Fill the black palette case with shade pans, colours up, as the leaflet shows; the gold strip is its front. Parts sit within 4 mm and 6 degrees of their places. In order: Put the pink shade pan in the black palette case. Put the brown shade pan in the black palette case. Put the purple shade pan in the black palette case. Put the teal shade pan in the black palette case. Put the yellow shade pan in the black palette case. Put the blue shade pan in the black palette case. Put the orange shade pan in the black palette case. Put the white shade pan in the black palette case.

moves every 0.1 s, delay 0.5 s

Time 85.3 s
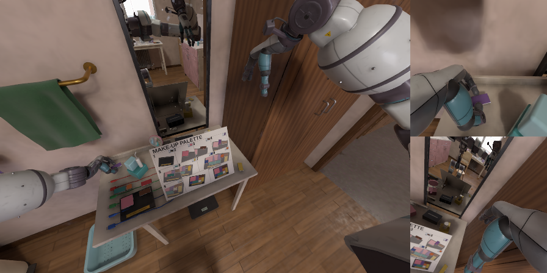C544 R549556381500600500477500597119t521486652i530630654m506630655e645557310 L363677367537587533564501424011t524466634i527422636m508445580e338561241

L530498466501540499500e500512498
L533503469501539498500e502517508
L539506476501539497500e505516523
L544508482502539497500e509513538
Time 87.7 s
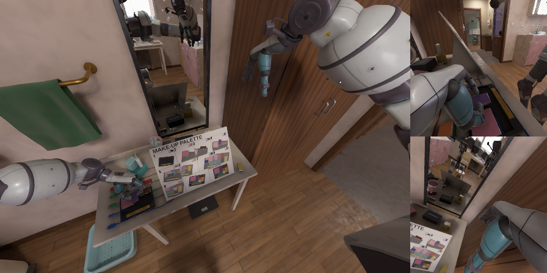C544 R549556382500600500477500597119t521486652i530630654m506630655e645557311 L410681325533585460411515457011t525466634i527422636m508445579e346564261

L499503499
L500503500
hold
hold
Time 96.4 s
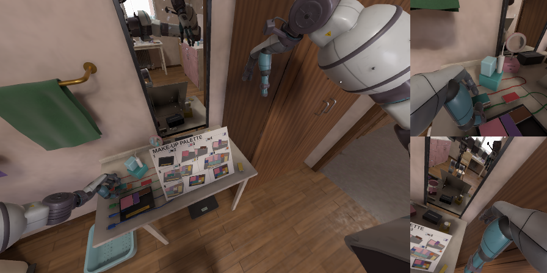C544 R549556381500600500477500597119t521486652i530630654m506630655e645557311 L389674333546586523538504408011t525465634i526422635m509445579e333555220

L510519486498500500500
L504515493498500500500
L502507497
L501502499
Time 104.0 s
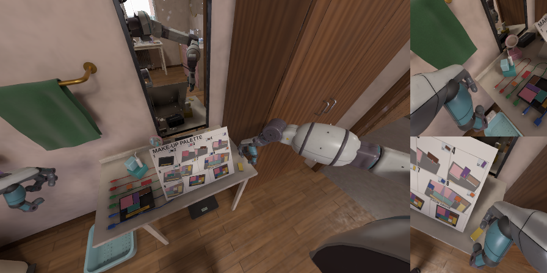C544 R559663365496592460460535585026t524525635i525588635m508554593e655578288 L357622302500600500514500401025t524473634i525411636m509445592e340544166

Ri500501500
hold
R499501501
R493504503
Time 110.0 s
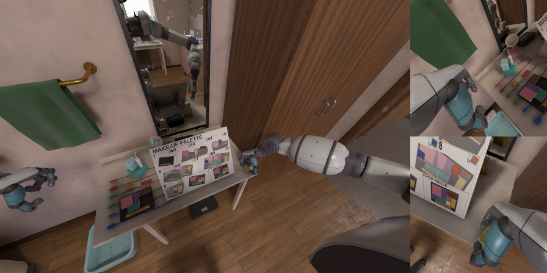C544 R564681362496589455458539582024t524527634i525590635m508554593e653584287 L357623303500600500514500401025t524473634i525411636m509445592e340544166

R493481491504537499500
R495484493504537499500
R497486496504537498500
R499490498505538497500
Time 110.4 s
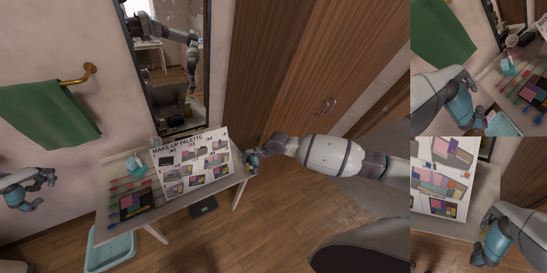C544 R562671357483590459483538591024t524527634i525590635m508554593e658577282 L357623303500600500514500401025t524473634i525411636m509445592e340544166

R500493500505538495500
R502499502505538494500
R504504504506537492500
R505514505506537489500e465548521
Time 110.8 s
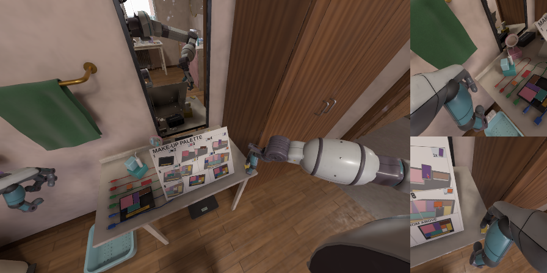C544 R558662354466592478532533589024t524527634i525590635m508554593e661574278 L357623303500600500514500401025t524473634i525411636m509445592e340544166

R505523507505536487500e460539531
R505530509504531487500e462526535
R506531510503524488500e468516532
R507527508501516492500e478510523
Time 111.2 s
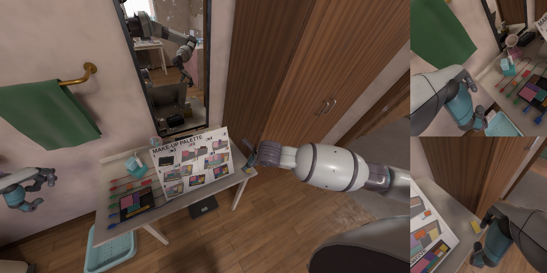C544 R558659355466594505576524561024t524527634i525590635m509554593e656585281 L357623303500600500514500401025t524473634i525411636m509445592e340544166

R506518506500509495500e487504514
R504509503500504498500
hold
hold
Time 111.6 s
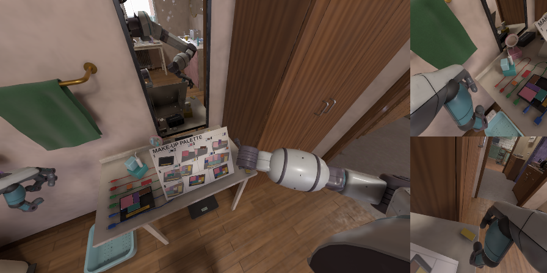C544 R562667359488596525598508517025t524527634i525590635m508554593e642600291 L357623303500600500514500401025t524473634i525411636m509445592e340544166

hold
R502506505e499495506
R504513509e499491510
R505519512500499500500e497490512
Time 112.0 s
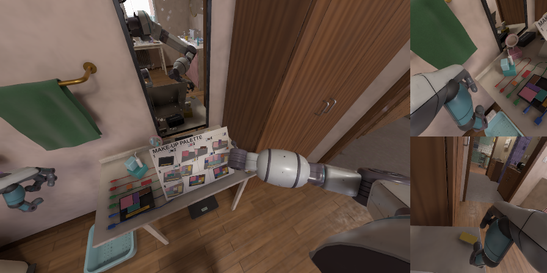C544 R565675362500596528600500501025t524527634i525590635m508554593e636602297 L357622303500600500514500401025t524473634i525411636m509445592e340544166

R504522513e496492512
R503522511e494493512
R501520508e494494511
R500513505500499500500e495494509
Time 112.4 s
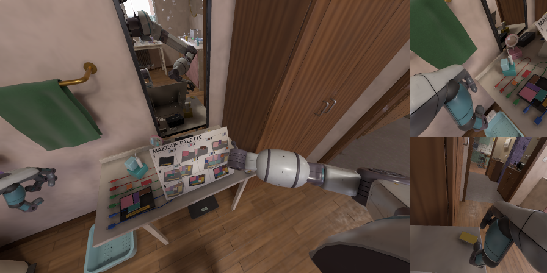C544 R565676362500596528600500501025t524527634i525590635m509554593e636602298 L357623303500600500514500401025t524473634i525411636m509445592e340544166

R501509502e497496507
R500504501e499497504
hold
hold
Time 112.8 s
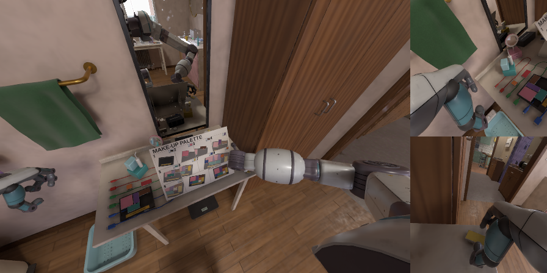C544 R567685367500596528600500502025t524527634i525590635m508554593e634598303 L357623303500600500514500401025t524473634i525411636m509445592e340544166

hold
R500502500
R500502500
hold
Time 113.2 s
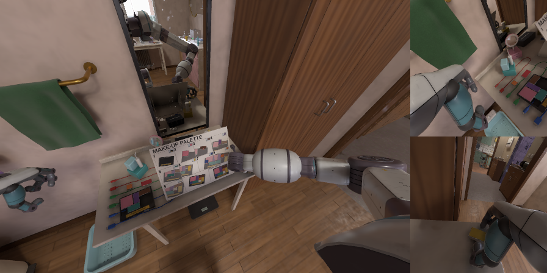C544 R567689368500596528600499503025t524527634i525590635m508554593e633596306 L357623303500600500514500401025t524473634i525411636m509445592e340544166

hold
R500497500t500503500i500497500
R500494500t500503499i500498499m500500499e501493504
R500494500t500506499i500495499m500500497e501492505
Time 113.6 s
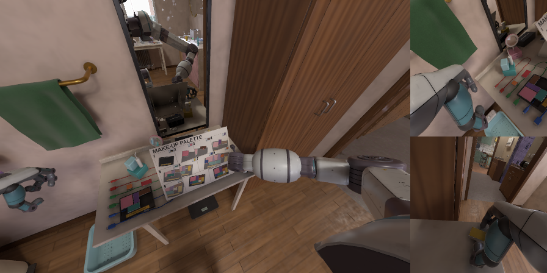C544 R567690368500596528600500503025t524527634i525590635m508554593e633596306 L357623303500600500514500401025t524473634i525411636m509445592e340544166

Rt500508498i501493498m500499496
Rt500500501i500498501m500500501
Rt500500501i500498501
Rt500500501i500497501
Rt500503500i501496500
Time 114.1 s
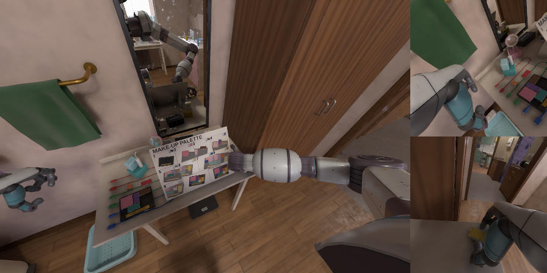C544 R567689368500596528600500503021t524529633i525588635m508554593e633595307 L357623303500600500514500401025t524473634i525411636m509445592e340544166

Rt500504500i501496501
Rt500504500i501496501
Rt500499500i499500500
Rt500502498i500496497m500500499
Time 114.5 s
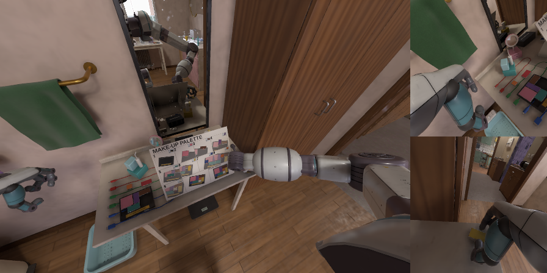C544 R567688368500596528600500503016t524533633i526583635m509554592e633594307 L357623303500600500514500401025t524473634i525411636m509445592e340544166

Rt501506497i501493496m500499496
Rt501509496i502491496
Rm500500496
Rt501510496i502490496m500500496
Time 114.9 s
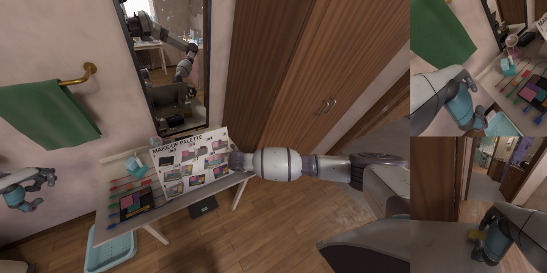C544 R567688368500596528600500503011t524536634i527579636m509554593e633594307 L357623303500600500514500401025t524473634i525411636m509445592e340544166

Ri501490496m500500496
Rm500500496
R500499500
R500493500500499500500m500500496
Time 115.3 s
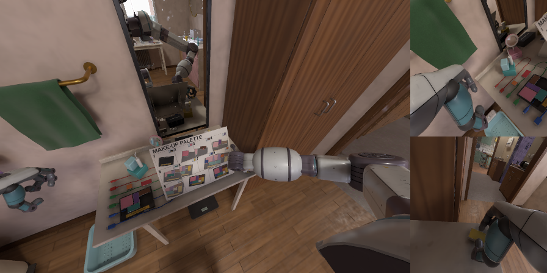C544 R567688368500596528600500503011t524535633i526579635m509553589e633594307 L357623303500600500514500401025t524473634i525411636m509445592e340544166

R500486498499497500500
R496477492499495501500m500501497
R489472484499493501500
R478469474500494501500e505489502
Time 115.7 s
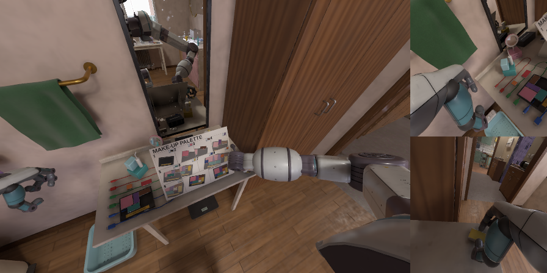C544 R567688368500596528600500503011t524535633i526579635m509554584e633594307 L357623303500600500514500401025t524473634i525411636m509445592e340544166

R468469465500495502500m500501499e496483514
R460473460500496502500e486478528
R456477459500496501500e474477537
R452481459499497501500e462480544
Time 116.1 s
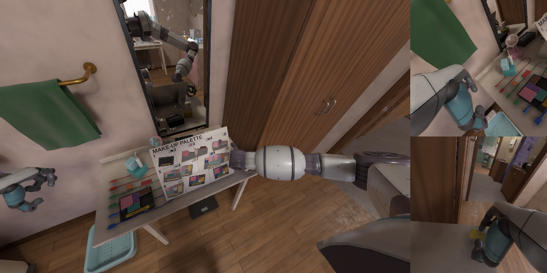C544 R566682367498596527600500507011t524535633i526579635m509554580e635591306 L357623303500600500514500401025t524473634i525411636m509445592e340544166

R449482460499498501500e450480548
R447485461498498500500e438480551
R445485464499498500500e426476551
R444488466499498499500e419479546
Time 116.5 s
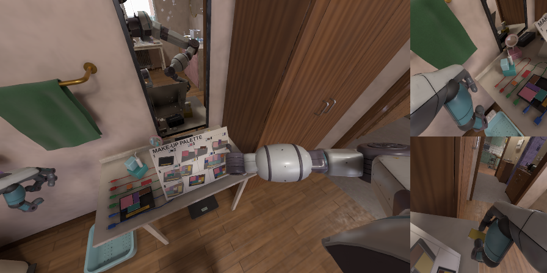C544 R554670354493596528599503515012t524535633i526579635m509556579e634584312 L357623303500600500514500401025t524473634i525411636m509445592e340544166

R444490468498498499500e422495533
R442491470498497499500e426509521
R440493471498497499500e423509516
R437494474499497499500e418500513
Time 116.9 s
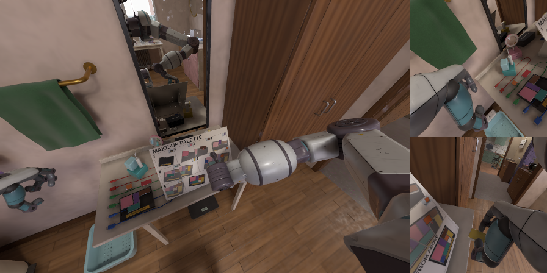C544 R534662336491596528598504519012t524535633i526578635m509556579e615576331 L357623303500600500514500401025t524473634i525411636m509445592e340544166

R436496477499497499500e416494508
R436498480e416484504
R437500483499497500500e414472501
R437503487499497499500e413462495
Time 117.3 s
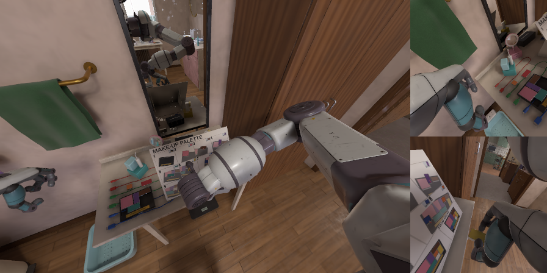C544 R511657322491596527597503522012t524535634i526578635m509556579e583574345 L357623302500600500514500401025t524473634i525411636m509445592e340544166

R436506491499497499500e425478488
R434509498500497500500e451516482
R436517502499496500500e473554478
R441522511499496500500e481559476
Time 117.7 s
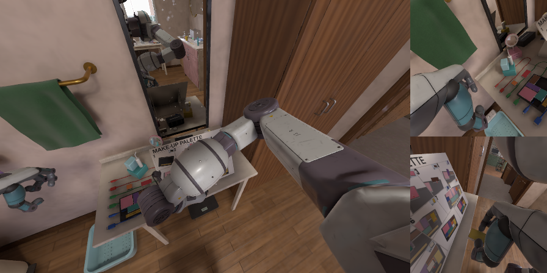C544 R484656312491596526597502526012t524535634i526578635m509556579e548572349 L357623303500600500514500401025t524473634i525411636m509445592e340544166

R445526518500496500500e479545476
R452529523501496501500e481536477
R459532525502495502500e487536478
R473531523502494502500e496532483
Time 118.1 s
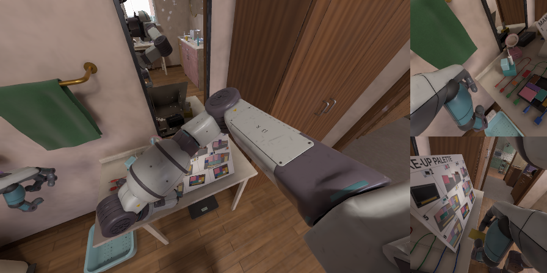C544 R457658309492596526595500530012t524535634i526578635m509556579e517566344 L357623303500600500514500401025t524473634i525411636m509445592e340544167

R486526519502494502500e503526488
R497519514502495502500e509519493
R502513509502496502500e510514497
R503507504501498501500e508509499
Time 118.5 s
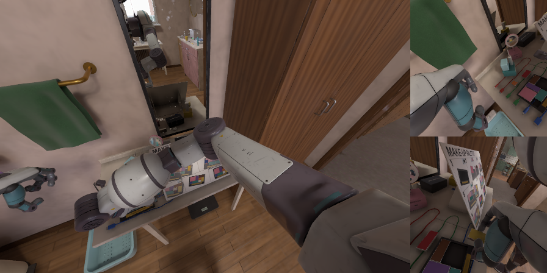C544 R433668314492597524594499535012t524535634i526578635m509556579e507586334 L357623303500600500514500401025t524473634i525411636m509445592e340544166

hold
hold
hold
R501501500
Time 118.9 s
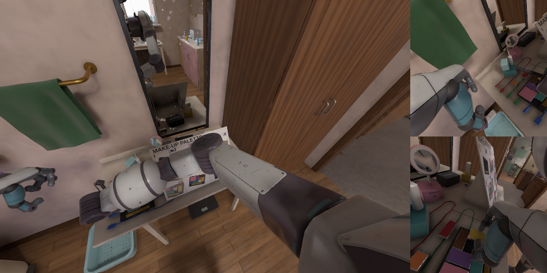C544 R425679322490596524591499542012t524535634i526578635m509556579e506597328 L357623303500600500514500401025t524473634i525411636m509445592e340544166

hold
hold
R501501500
hold
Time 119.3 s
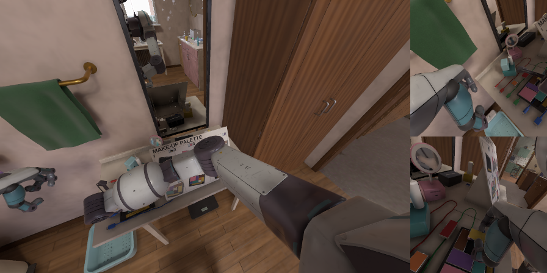C544 R425681323489596525590499543012t524535634i526578635m509556579e508599327 L357623303500600500514500401025t524473634i525411636m509445592e340544166

hold
hold
R500500500500499500500
R501502498e502504498
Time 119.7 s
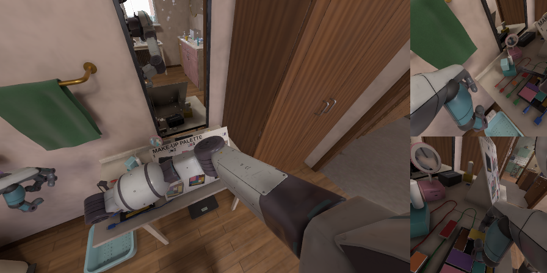C544 R425681323489596525590499543012t524535634i526578635m509556579e508599327 L357623303500600500514500401025t524473634i525411636m509445592e340544166

R501503497500498499500e503507497
R501505496500498499500e502509496
R500505499e502508496
R500506500e503508496
R500505501e503508496
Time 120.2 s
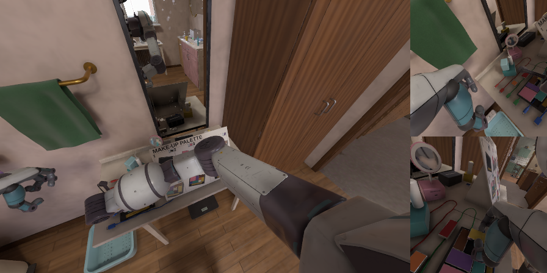C544 R426681323489596525590499544012t524535634i526578635m509556579e508599328 L357623303500600500514500401025t524473634i525411636m509445592e340544166

R499503501e503509496
R499501503e503507496
R499503502e502507496
R500505501e502507496
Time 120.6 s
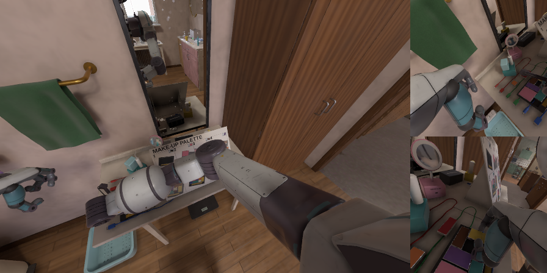C544 R426683322489596525589498546012t524535634i526578635m509556579e509602326 L357623303500600500514500401025t524473634i525411636m509445592e340544166

R500507500e502507496
R500504501e501504497
R500502500
hold
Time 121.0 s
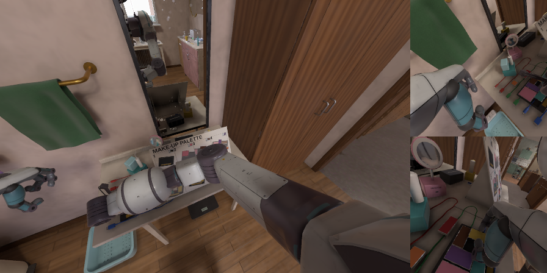C544 R426685323489596525589498546012t524535634i526578635m509556579e510606324 L357623303500600500514500401025t524473634i525411636m509445592e340544166

hold
hold
R502500500
R503499501t500508497i501493497
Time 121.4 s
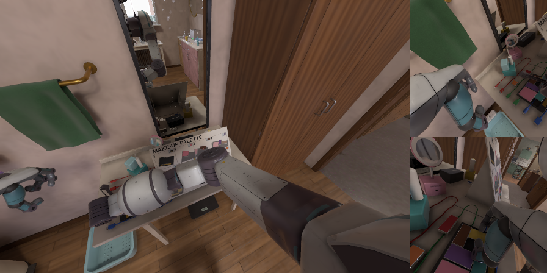C544 R425687323489596525589498546012t524535633i526579635m509556579e511608323 L357623303500600500514500401025t524473634i525411636m509445592e340544166

Rt500503499i501497499
Rt500499500i500501500
hold
Rt500499500
Rt500497500i499504500m500499504
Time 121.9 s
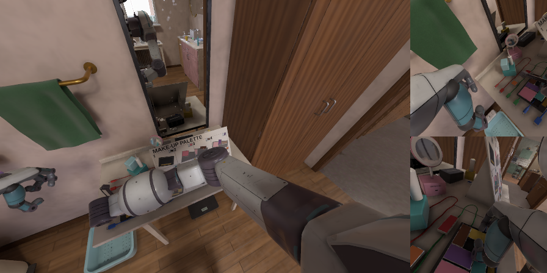C544 R426687323489596525589498546012t524535634i526578635m509556579e511608323 L357623303500600500514500401025t524473634i525411636m509445592e340544166

Rt500499500m500499508
Rm500498509
Rm500500508
Rm500500506
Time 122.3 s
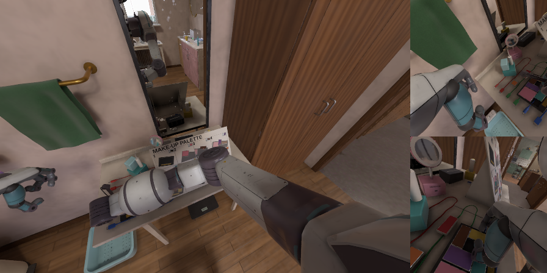C544 R426686323489596525589498546013t524534633i526579635m509556579e512608323 L357623303500600500514500401025t524473634i525411636m509445592e340544166

hold
hold
hold
hold
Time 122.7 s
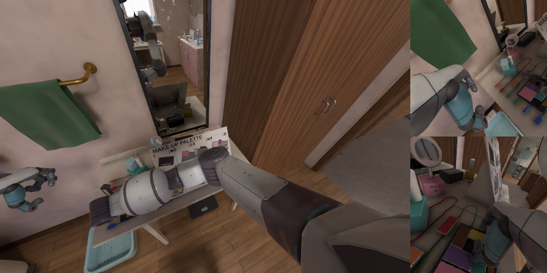C544 R426686323489596525589498546015t524533634i526583635m509554588e512608323 L357623303500600500514500401025t524473634i525411636m509445592e340544166

R500499499
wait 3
R496495500500499500500
R493490498500498500500e492489504
R491480493499498499500e486477509
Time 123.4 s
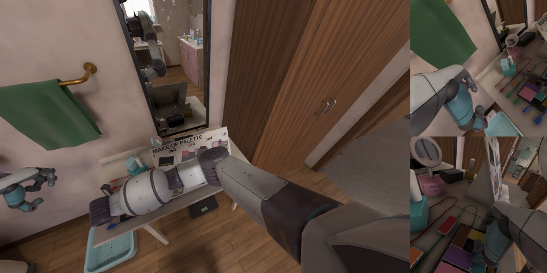C544 R426686323489596525589498546015t524533634i526583635m509554592e512608323 L357623303500600500514500401025t524473634i525411636m509445592e340544166

R492472487499497498500t500499500i500502500e482466513
R496462477498496498500t500495500i499505500e479453517
R502455468496496497500t500494500i499506500e479445518
R509452461495496496500e480443516
R516454457495495496500e483447512
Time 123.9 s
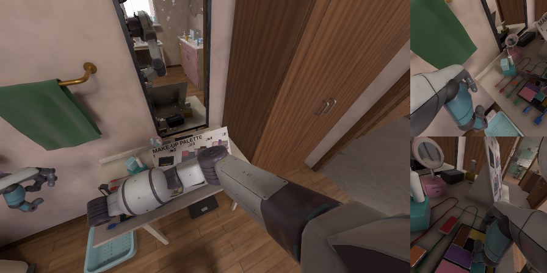C544 R425684323489596525588498547015t524533634i526583635m509554592e510606324 L357623303500600500514500401025t524473634i525411636m509445592e340544166

R523458456495491495500e488453510
R530461456495488494500e493458508
R538466458495485494500e499465508
R543470461494482494500e505469509
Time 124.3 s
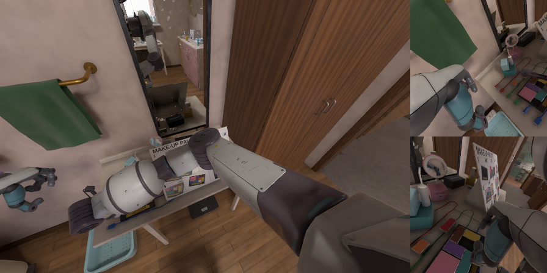C544 R424669314489597522586498551022t524529633i525588635m509554592e503588330 L357623303500600500514500401025t524473634i525411636m509445592e340544166

R550475467493478494500e514476513
R554477475493476494500e522482515
R550482483494477494500e527489515
R542486489495481495500e525492512
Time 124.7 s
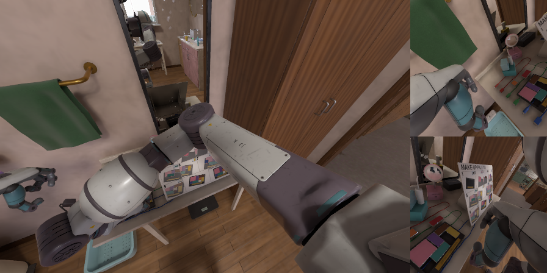C544 R433652295492598516579496562024t524527633i525589635m509554592e498568335 L357623303500600500514500401025t524473634i525411636m509445592e340544166

R529490493496487496500e519494508
R519494495498493498500e511496505
R508496498
hold
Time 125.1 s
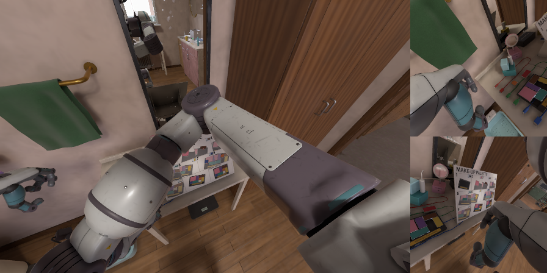C544 R453640281496600506556498583024t524527633i525589635m509554592e503557340 L357623303500600500514500401025t524473634i525411636m509445592e340544166

hold
hold
hold
B502497500
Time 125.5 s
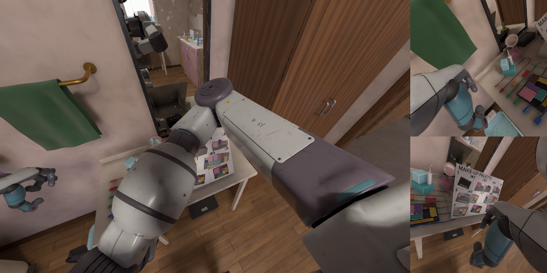C544 R466636277499600501538500593024t524527633i525589635m509554592e510554344 L357623303500600500514500401025t524473634i525411636m509445592e339544166

B505491500
B509485500
B513479500
B516473500
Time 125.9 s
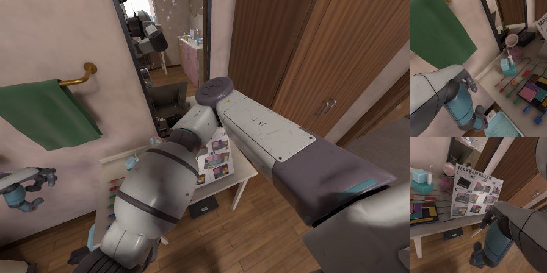C544 R467635277500600500537500593024t524527633i525589635m509554592e511554344 L357623303500600500514500401025t524473634i525411636m509445592e340544166

B518469500
B520466500
B521465500
B521464500
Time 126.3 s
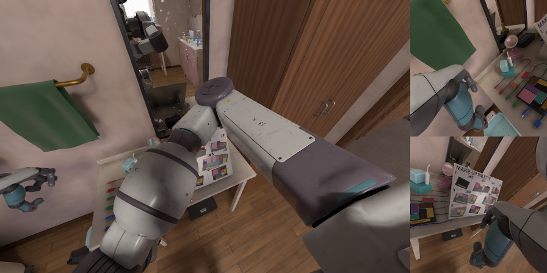C544 R467635277500600501537499593024t524527633i525589635m509554592e511554344 L357623303501600500514500401025t524473634i525411636m509445592e340544166

B521464500
B521465500
B519468500
B517472500
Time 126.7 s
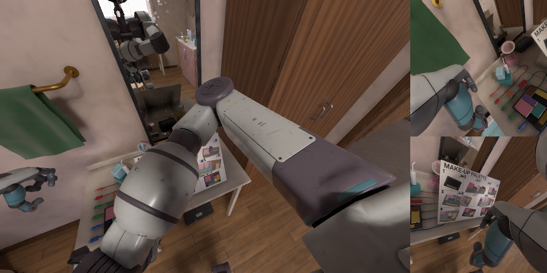C544 R467635277500600500537500593024t524527633i525589635m509554592e509554342 L357623303500600500514500401025t524473634i525411636m509445592e338544165

B514477500
B511483500
B507489500
B503494500
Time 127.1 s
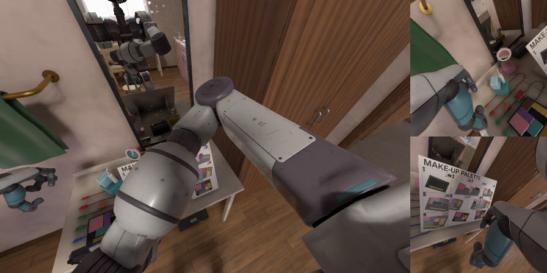C544 R467635277500600500537500593024t524527633i525589635m509554592e509554342 L357623303500600500514500401025t524473634i525411636m509445592e338544165

hold
hold
hold
hold
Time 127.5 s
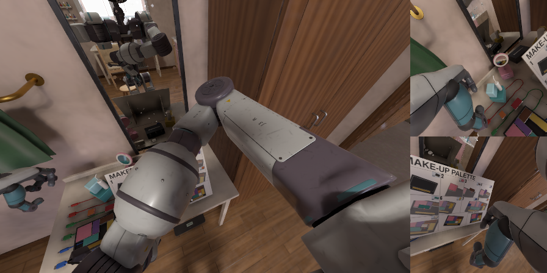C544 R467635277499600500537500593024t524527633i525589635m509554592e510554343 L357623303500600500514500401025t524473634i525411636m509445592e339544165

hold
hold
hold
hold
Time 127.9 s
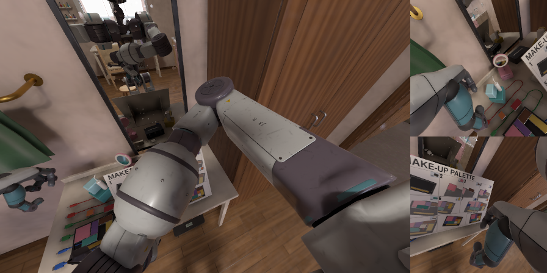C544 R467635277500600500537500593024t524527633i525589635m509554592e511554344 L357623303500600500514500401025t524473634i525411636m509445592e340544167

L503501506500503500500
L507502514499507500500
L514500525498513500500
L520496534498518500500
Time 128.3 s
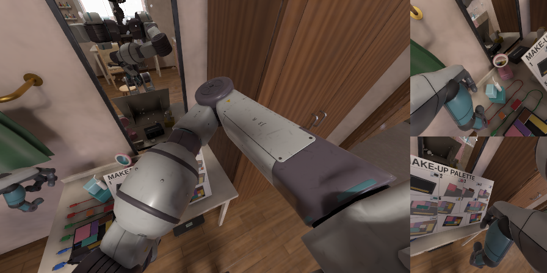C544 R467635277500600500537500593024t524527633i525589635m509554592e511554344 L357623303500600500514500401025t524473634i525411636m509445592e340544166

L528494541498523501500
L536495545497527501500
L543498544497529500500
L546501541498529500500
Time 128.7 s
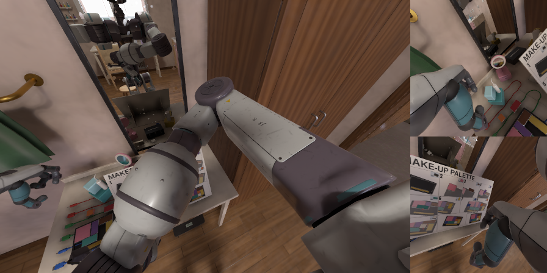C544 R467635277500600501537500593024t524527633i525589635m509554592e511554344 L359623307500600499507499400025t524473634i525411636m509445592e339544170

L547505537499528500500e499499566
L548508534499528500500e502498565
L549512531499529500500e506501565
L550517529499531500500e510506565
